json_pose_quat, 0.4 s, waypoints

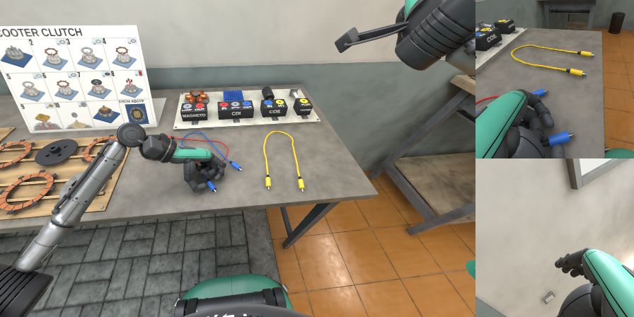R 550 -400 329, 58 -64 -51, 59 -10 80, 96, tips 15 -12 123, 21 106 124, 4 106 125, -13 107 122, -28 104 102. L 387 31 6, -46 -29 -84, -54 84 1, 14, tips 17 -26 106, 17 -67 108, 6 -44 74, -10 -40 66, -21 -39 60. Base. Head -6 42. Camera 147 -9 407, 63 -8 -77, -10 -99 2
{"right": {"position": [0.550, -0.400, 0.329], "rotation": [0.488, 0.736, 0.461, 0.087], "gripper": 0.096, "thumb": [0.015, -0.012, 0.123], "index": [0.021, 0.106, 0.124], "middle": [0.004, 0.106, 0.125], "ring": [-0.013, 0.107, 0.122], "little": [-0.028, 0.104, 0.102]}, "left": {"position": [0.387, 0.031, 0.006], "rotation": [0.271, 0.272, -0.920, 0.075], "gripper": 0.014, "thumb": [0.017, -0.026, 0.106], "index": [0.017, -0.067, 0.108], "middle": [0.006, -0.044, 0.074], "ring": [-0.010, -0.040, 0.066], "little": [-0.021, -0.039, 0.060]}, "base": [0.000, 0.000, 0.000], "head": [-0.103, 0.733]}

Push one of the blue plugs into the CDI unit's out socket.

{"left": {"position": [0.387, 0.031, -0.005], "rotation": [0.270, 0.272, -0.921, 0.075], "thumb": [0.017, -0.027, 0.106], "index": [0.018, -0.067, 0.108], "middle": [0.006, -0.043, 0.074]}}
